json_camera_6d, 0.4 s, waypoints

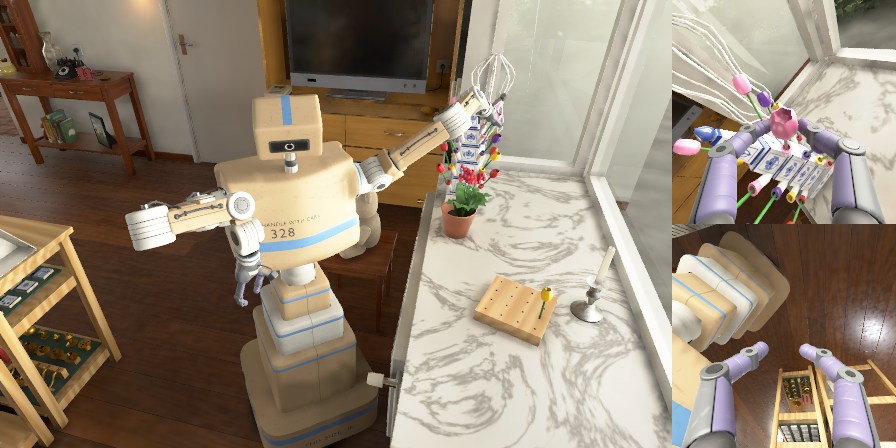R -240 200 1265, -8 75 65, -48 54 -69, 36, tips 0 -27 146, 0 26 147. L 634 -422 1794, 56 2 83, 49 80 -35, 28, tips 0 22 146, 0 -22 146. Base. Camera 1110, -2 -83 -56
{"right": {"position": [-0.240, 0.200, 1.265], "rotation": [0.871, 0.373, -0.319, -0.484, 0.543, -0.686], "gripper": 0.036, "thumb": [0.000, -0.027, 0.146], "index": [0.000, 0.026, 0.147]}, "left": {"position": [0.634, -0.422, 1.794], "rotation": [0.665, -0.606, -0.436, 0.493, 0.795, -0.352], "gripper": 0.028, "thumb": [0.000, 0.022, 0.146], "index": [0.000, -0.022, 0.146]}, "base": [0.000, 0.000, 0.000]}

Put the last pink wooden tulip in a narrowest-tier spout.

{"right": {"position": [-0.240, 0.200, 1.265], "rotation": [0.871, 0.373, -0.319, -0.484, 0.542, -0.687], "gripper": 0.036, "thumb": [0.000, -0.027, 0.146], "index": [0.000, 0.026, 0.147]}, "left": {"position": [0.634, -0.421, 1.795], "rotation": [0.666, -0.606, -0.435, 0.493, 0.795, -0.353], "gripper": 0.043, "thumb": [0.000, 0.030, 0.146], "index": [0.000, -0.030, 0.147]}, "base": [0.000, 0.000, 0.000]}
